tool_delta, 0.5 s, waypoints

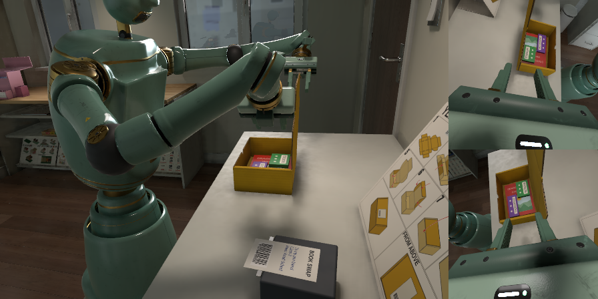R 94 217 690, 18 68 71, 97 0 -25, 46. L 240 214 1063, -22 65 -72, -96 -2 27, 45. Base. Camera 440, -2 37 93, 100 6 0

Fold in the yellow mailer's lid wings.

R487550489500502500500 L499499500501500500500 B500500500
